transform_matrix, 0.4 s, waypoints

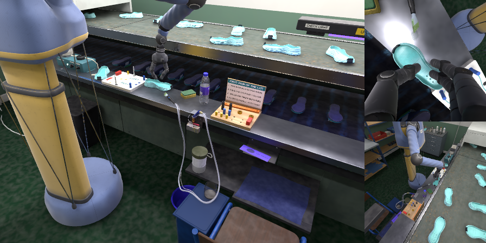R 533 -427 855, -9 8 -99, -52 84 12, 20, tips 0 -22 177, 15 21 178, -15 21 178. Base. Camera -1011 -1080 1562, 80 24 -55, 30 -96 1
matrix: -0.847 -0.524 -0.093 0.533 -0.531 0.844 0.081 -0.427 0.036 0.118 -0.992 0.855; gripper: 0.020; thumb: 0.000 -0.022 0.177; index: 0.015 0.021 0.178; middle: -0.015 0.021 0.178
base: 0.000 0.000 0.000

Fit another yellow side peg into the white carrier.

matrix: -0.797 -0.598 -0.086 0.450 -0.603 0.795 0.066 -0.512 0.029 0.105 -0.994 0.856; thumb: 0.000 -0.023 0.177; middle: -0.015 0.020 0.178
